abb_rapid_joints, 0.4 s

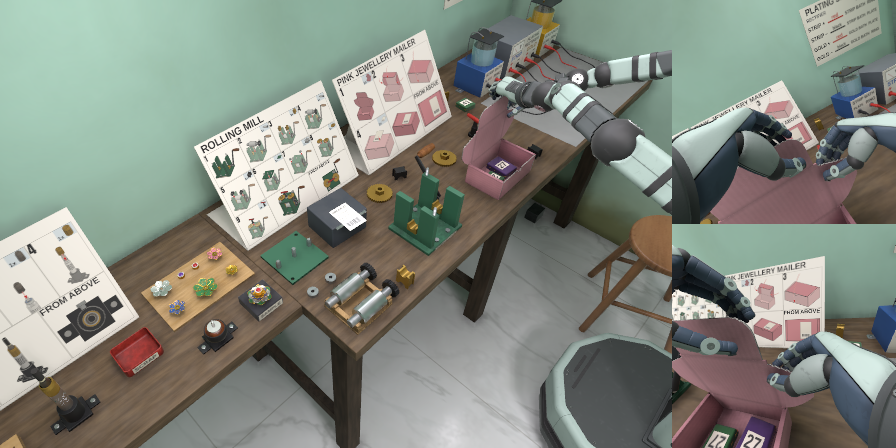R joints 109 18 20 61 -27 -9 25, 716 -98 155, 10 84 -53, 99 -14 -3, 6, tips 13 29 104, 18 49 105, 4 46 106, -10 47 102. L joints 111 5 60 61 23 8 -18, 716 -63 223, 30 -48 -83, -94 1 -34, 32, tips 13 -17 105, 17 -61 105, 4 -62 105, -10 -62 102. Torso joints 678. Base. Camera 200 1129 996, 49 -48 -72, -72 -70 -2
T_ROB_R: MoveAbsJ [109.5,17.6,19.6,60.8,-27.2,-9.1,25.4], vmax, fine, tool0;
T_ROB_R: g_MoveTo 5.8;
T_ROB_R: Set_thumb [12.9,29.3,104.3];
T_ROB_R: Set_index [17.8,48.9,105.2];
T_ROB_R: Set_middle [3.7,46.4,105.7];
T_ROB_R: Set_ring [-10.4,47.2,102.3];
T_ROB_L: MoveAbsJ [111.2,4.5,59.5,61.3,23.4,7.6,-18.0], vmax, fine, tool0;
T_ROB_L: g_MoveTo 31.7;
T_ROB_L: Set_thumb [12.7,-17.1,104.6];
T_ROB_L: Set_index [17.4,-61.3,105.5];
T_ROB_L: Set_middle [3.7,-61.7,105.3];
T_ROB_L: Set_ring [-10.3,-62.2,102.3];
Set_torso [677.9];
Set_base [0.0,0.0,0.0];

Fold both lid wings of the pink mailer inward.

T_ROB_R: MoveAbsJ [109.8,18.1,19.3,62.4,-27.9,-7.0,24.0], vmax, fine, tool0;
T_ROB_R: g_MoveTo 0.0;
T_ROB_R: Set_thumb [12.6,31.4,104.7];
T_ROB_R: Set_index [17.8,42.7,105.3];
T_ROB_R: Set_middle [3.7,42.1,105.6];
T_ROB_R: Set_ring [-10.5,43.6,102.6];
T_ROB_L: MoveAbsJ [112.0,6.5,59.3,67.2,23.0,11.7,-17.1], vmax, fine, tool0;
T_ROB_L: Set_thumb [12.8,-16.8,104.6];
T_ROB_L: Set_index [17.3,-61.5,105.1];
T_ROB_L: Set_middle [3.7,-62.1,105.4];
T_ROB_L: Set_ring [-10.4,-62.0,102.2];
Set_base [0.1,0.1,0.0];
